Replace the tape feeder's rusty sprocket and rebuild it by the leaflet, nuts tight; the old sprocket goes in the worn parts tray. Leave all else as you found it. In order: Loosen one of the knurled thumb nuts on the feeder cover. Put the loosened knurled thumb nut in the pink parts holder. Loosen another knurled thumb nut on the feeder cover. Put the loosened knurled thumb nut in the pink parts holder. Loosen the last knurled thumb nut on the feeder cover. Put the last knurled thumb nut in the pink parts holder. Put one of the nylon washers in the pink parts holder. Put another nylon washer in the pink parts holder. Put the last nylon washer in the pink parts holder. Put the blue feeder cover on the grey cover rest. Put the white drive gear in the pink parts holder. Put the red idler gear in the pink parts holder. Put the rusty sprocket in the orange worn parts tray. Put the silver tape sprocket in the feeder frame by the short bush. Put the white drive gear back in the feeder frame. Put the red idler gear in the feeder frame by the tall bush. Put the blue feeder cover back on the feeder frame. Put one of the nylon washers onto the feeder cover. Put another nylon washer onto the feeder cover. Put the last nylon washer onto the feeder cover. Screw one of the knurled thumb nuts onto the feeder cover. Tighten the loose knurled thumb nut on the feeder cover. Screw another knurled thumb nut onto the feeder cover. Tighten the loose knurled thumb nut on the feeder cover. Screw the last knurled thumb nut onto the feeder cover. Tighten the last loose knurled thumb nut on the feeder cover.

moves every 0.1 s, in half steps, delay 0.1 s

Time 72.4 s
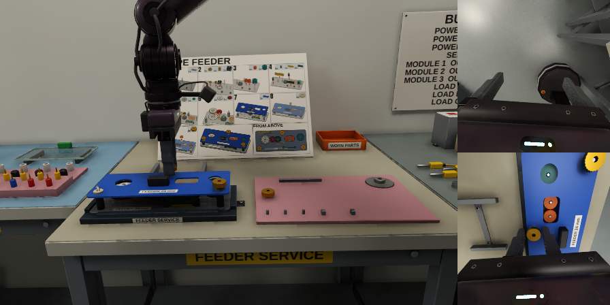C518 R469560412500600500492500400032e531448420 L393537317500600500566500575110e421440254

R503498499500606500500
R504500500500608500500
R504500500500608500500
R503498499500608500500
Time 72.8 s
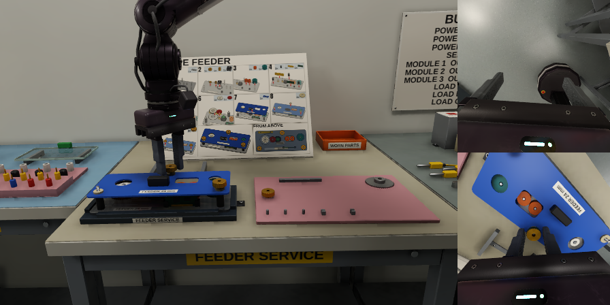C518 R469560412500600500422500438032e535455419 L393537317500600500566500575110e421440254

R503498499500608500500e503520492
R503498499500608500500
R503498499500608500500
R504500498500608500500
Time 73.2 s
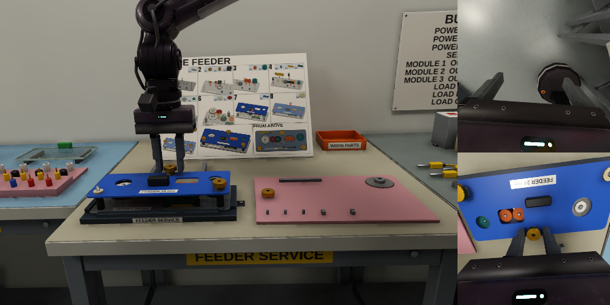C518 R469559412500600500401500515032e537460418 L393537317500600500566500575110e421440254

R504500500500608500500
R504498500500608500500
R504498500500608500500
R503500499500606500500
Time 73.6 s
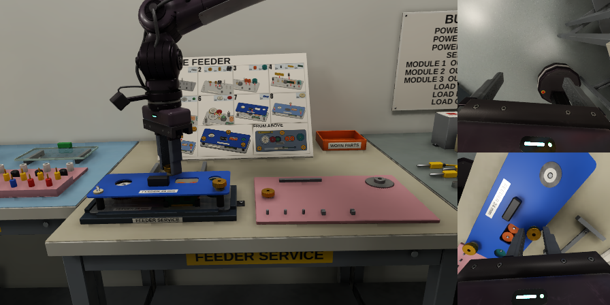C518 R469560412500600500444500583032e540465416 L393537317500600500566500575110e421440254

R503500499500606500500
R501498498500608500500e497514486
R503498499500608500500
R503498499500608500500
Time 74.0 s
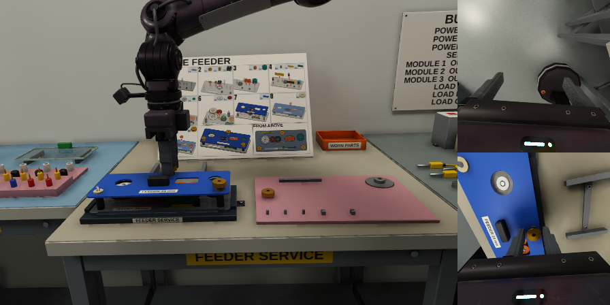C518 R469560412500600500522500597032e541470414 L393537317500600500566500575110e421440254

R503500499500608500500
R503498499500606500500
R504498500500576500500
R504498500499532502500
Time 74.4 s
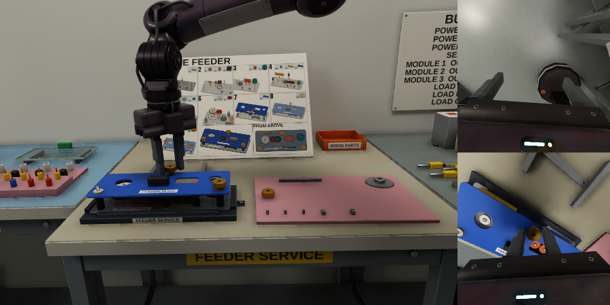C518 R469560412500600500585500553032e542474410 L393537317500600500566500575110e421440254

hold
hold
R503498499500498500468
hold
hold
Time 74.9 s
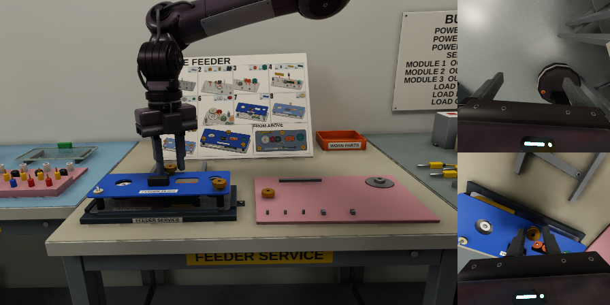C518 R470560412500600500588500547032e543475410 L393537317500600500566500575110e421440254

hold
hold
R503500499
hold
R503500499502468501500
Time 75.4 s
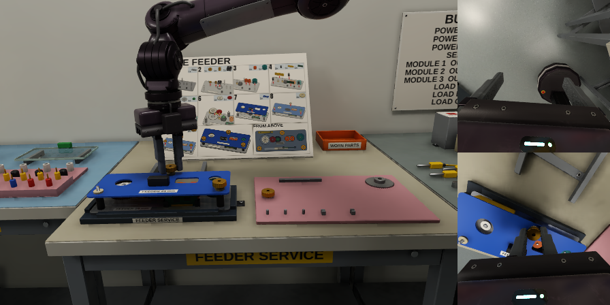C518 R469560412500600500588500548024e543475410 L393537317500600500566500575110e421440254

R503500499502424501500
R503500499500398500500
R503500499500392500500
R503500499500392500500
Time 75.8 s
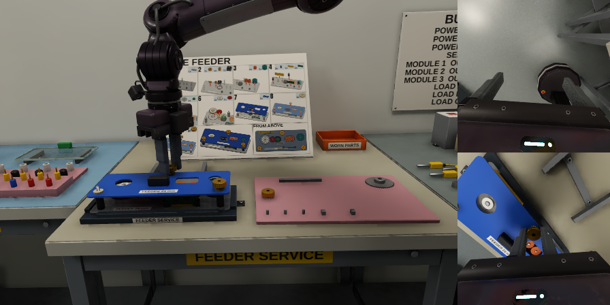C518 R469560412500600500547500588024e542473412 L393537317500600500566500575110e421440254

R503498499500392500500e484474514
R503498499500392500500
R503498499500392500500
R503498499500392500500
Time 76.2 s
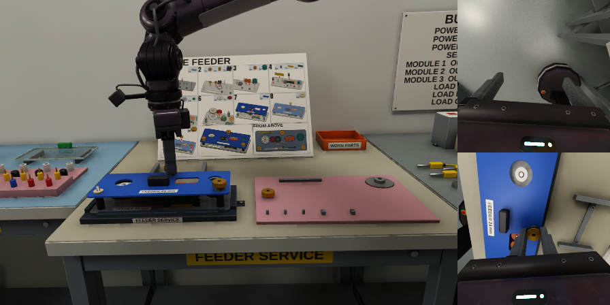C518 R469560412500600500468500595024e540468415 L393537317500600500566500575110e421440254

R503500499502392501500
R503500499502392501500
R503498499500392500500
R503498499500392500500e481472507
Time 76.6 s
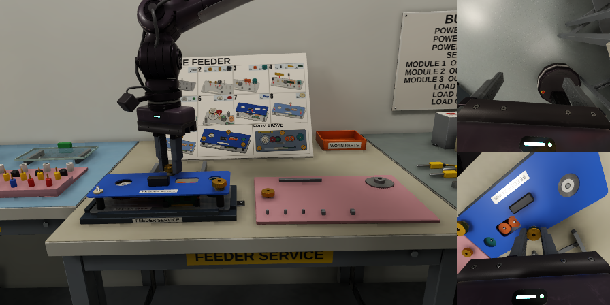C518 R469559412500600500409500541024e539463417 L393537317500600500566500575110e421440254

R503498499500392500500
R504498498500392500500
R504498498500392500500
R504498498500392500500
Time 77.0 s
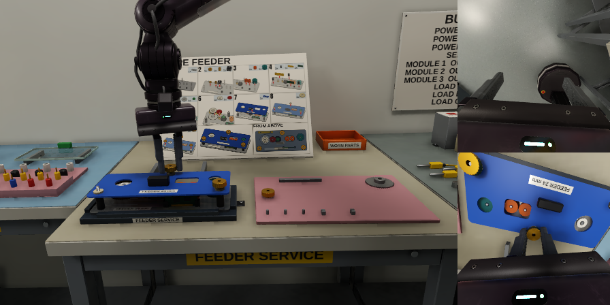C518 R469559412500600500408500461024e536457419 L393537317500600500566500575110e421440254

R504498498500392500500
R504498498500392500500
R504498498500392500500
R503498499500392500500e479470496
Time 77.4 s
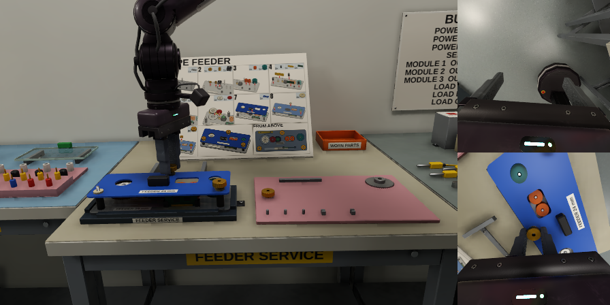C518 R469559412500600500466500406024e533452420 L393537317500600500566500575110e421440254

R504498500500392500500
R504498500500392500500
R504498500500394500500
R504498500500392500500
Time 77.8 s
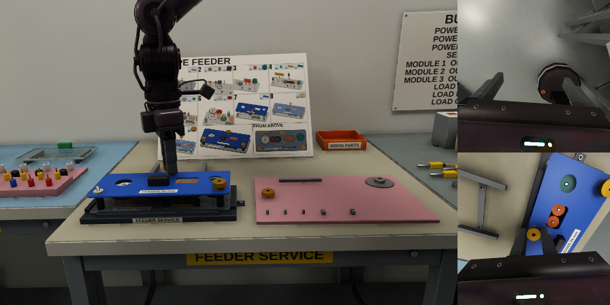C518 R469559412500600500546500411024e529446420 L393537317500600500566500575110e421440254

R504498500500394500500
R504498500500426500500
R504500500500468500500
hold
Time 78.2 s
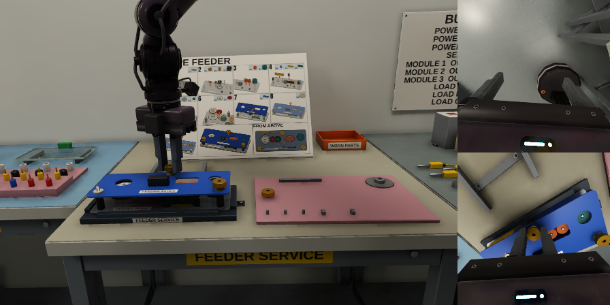C518 R469559412500600500589500453024e526440419 L393537317500600500566500575110e421440254

hold
R504500500500502500510
R504500500500502500508
hold
R504500500500500500500
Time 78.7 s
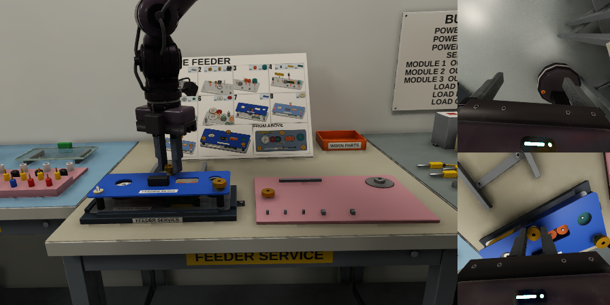C518 R469559412500600500590500456024e526440419 L393537317500600500566500575110e421440254

hold
hold
hold
R501496498500532500500
R501498498500578500500
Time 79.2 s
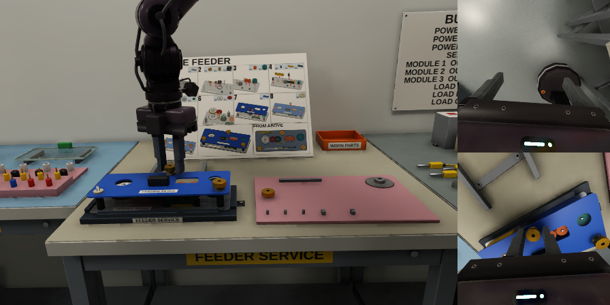C518 R470560412500600500590500456032e526440419 L393537317500600500566500575110e421440254

R504500500500602500500
R503500502500608500500
R503498502500608500500
R503498499502608501500e513524498
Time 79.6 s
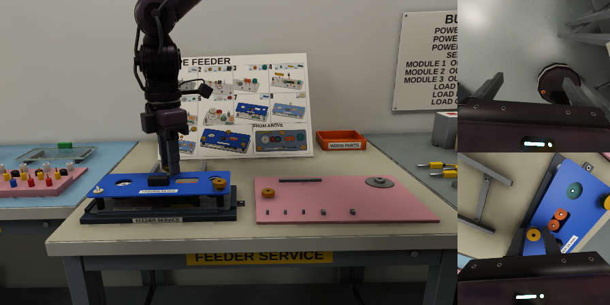C518 R469559412500600500541500409032e529446420 L393537317500600500566500575110e421440254

R503498499502608501500
R503498499500608500500
R504500500500608500500
R503500499499608502500
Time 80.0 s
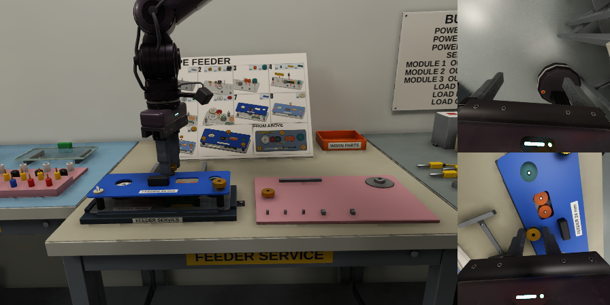C518 R469559412500600500462500408032e533451420 L393537317500600500566500575110e421440254

R503500499499608502500
R504498500500608500500
R503498499500608500500
R503498499500608500500
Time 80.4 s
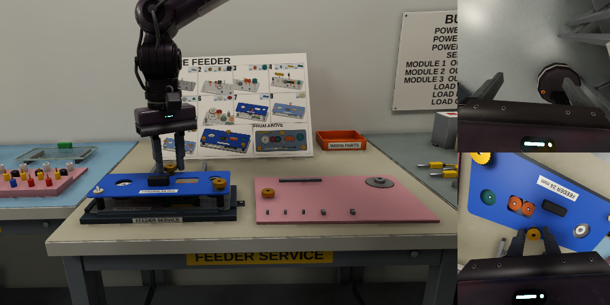C518 R469559412500600500406500465032e536458419 L393537317500600500566500575110e421440254

R504500498500608500500e501518491
R503500499500608500500
R503498499500608500500
R504498500500608500500
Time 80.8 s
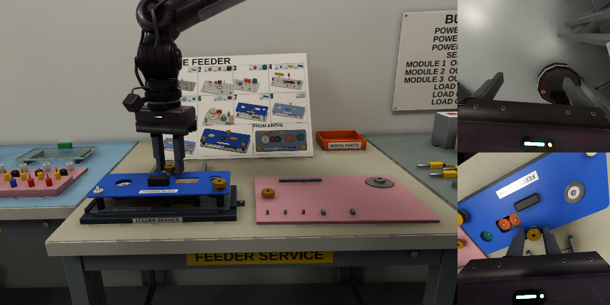C518 R469559412500600500411500545032e538462417 L393537317500600500566500575110e421440254

R504500500500608500500
R503500499500608500500
R503498499500608500500
R503498499500608500500
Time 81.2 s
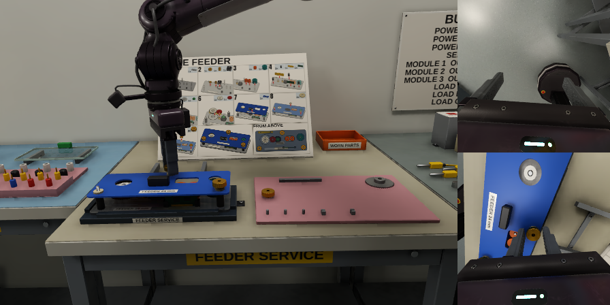C518 R469560412500600500473500596032e540468415 L393537317500600500566500575110e421440254

R503498499500608500500
R503498499500608500500
R503498499500608500500
R503500499502608501500
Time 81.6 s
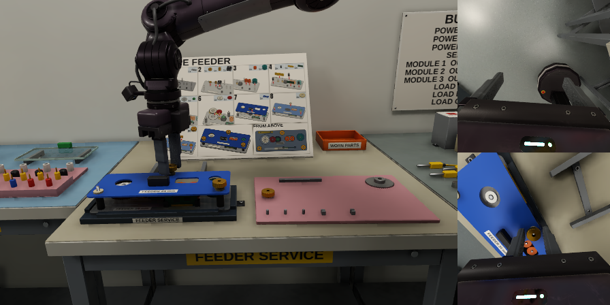C518 R469559412500600500552500585032e541473412 L393537317500600500566500575110e421440254

R503500499502576501500e500508493
R506498499499532502500
hold
hold
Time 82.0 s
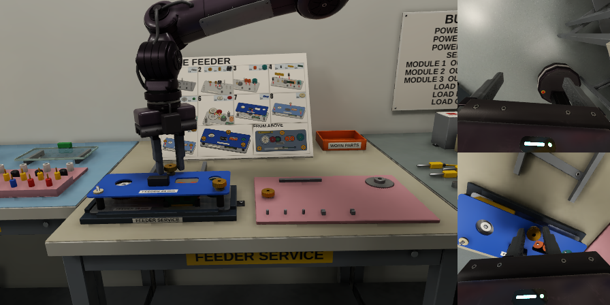C518 R469559412500600500589500545032e543475410 L393537317500600500566500575110e421440254

R503498499500498500468
hold
hold
R503500499
hold
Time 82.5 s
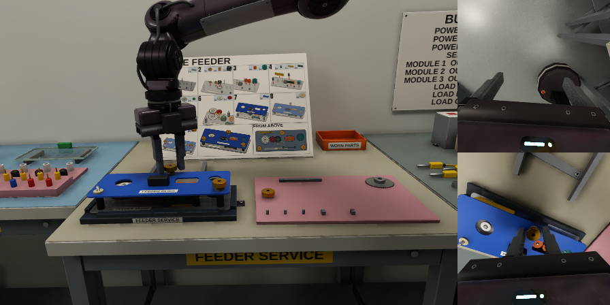C518 R469559412500600500589500546026e543475410 L393537317500600500566500575110e421440254

hold
hold
R503500499500468500500
R503498499500422500500
R503498499500398500500
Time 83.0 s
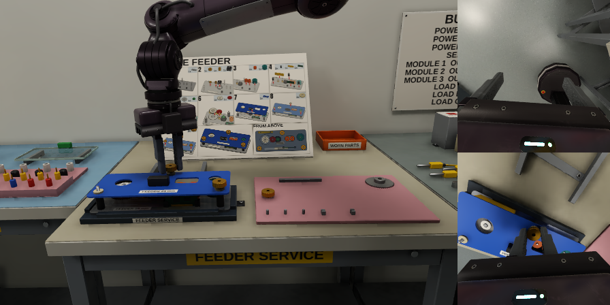C518 R469559412500600500584500554025e542475411 L393537317500600500566500575110e421440254

R503500499500392500500
R503500499500392500500
R503498499500392500500
R503498499500392500500
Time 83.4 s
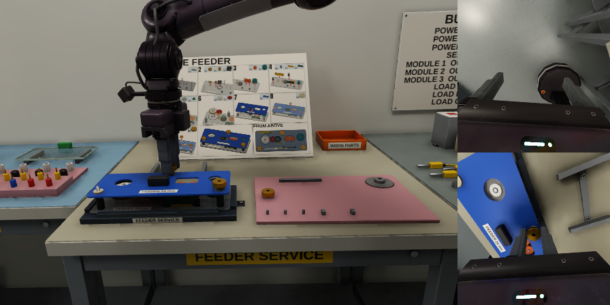C518 R469559412500600500520500598025e541470413 L393537317500600500566500575110e421440254

R503498499500390500500
R503498499500392500500e485472509
R503500499500392500500
R503500499500390500500
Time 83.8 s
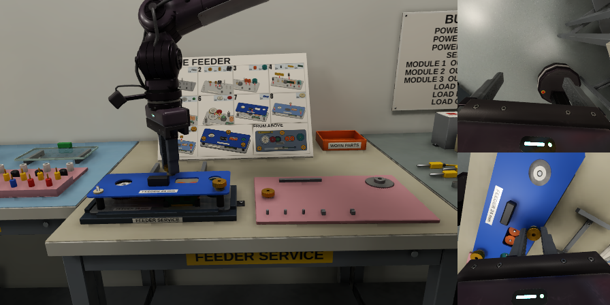C518 R469559412500600500442500581025e539465416 L393537317500600500566500575110e421440254

R503498499500390500500
R503500499500392500500
R503500499500392500500
R503500499500392500500
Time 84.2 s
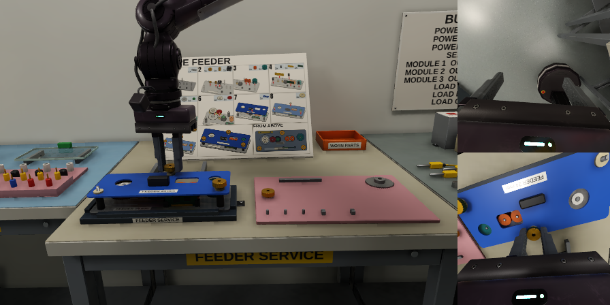C518 R469559412500600500401500512025e537460418 L393537317500600500566500575110e421440254

R503500499500392500500
R503498499500390500500e479468503
R503498499500390500500
R503498499500392500500
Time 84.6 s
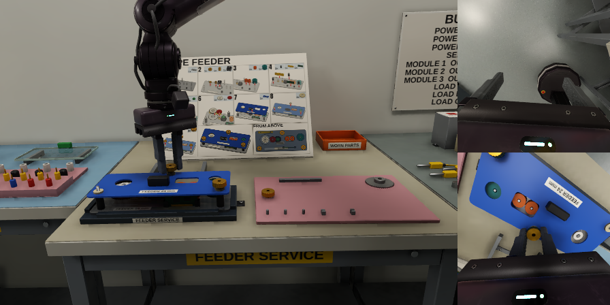C518 R469559412500600500418500443025e534454419 L393537317500600500566500575110e421440254

R503500499500392500500
R503500499500392500500
R503498499500392500500
R504498500500390500500
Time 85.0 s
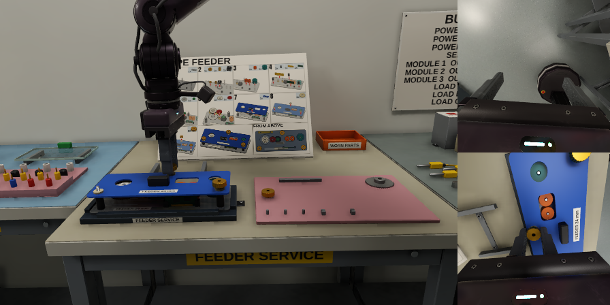C518 R469559412500600500496500400025e531449420 L393537317500600500566500575110e421440254

R504498500500390500500
R504498500500392500500
R504500500500394500500
R504500500500424500500
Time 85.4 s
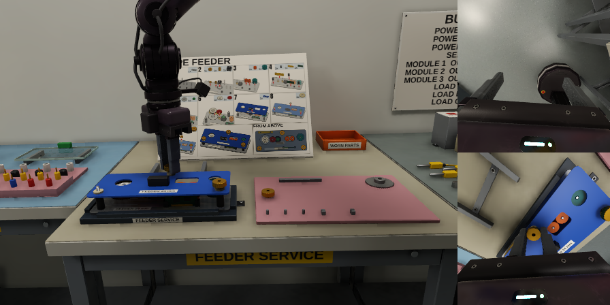C518 R469559412500600500571500430025e527442419 L393537317500600500566500575110e421440254

R504500500500468500500
hold
hold
R504500500500500500510
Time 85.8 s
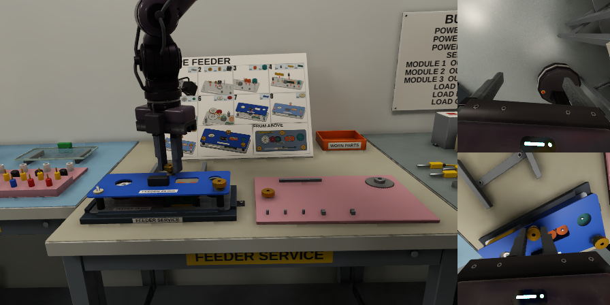C518 R469559412500600500591500458025e526440419 L393537317500600500566500575110e421440254

R504500500500500500507
hold
hold
R502498501
hold
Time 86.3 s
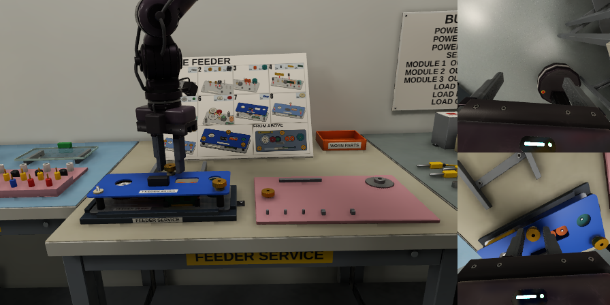C518 R470559412500600500591500458032e526440419 L393537317500600500566500575110e421440254

R501498498500514500500
R501498498500556500500
R503498499500592500500
R504498500500606500500
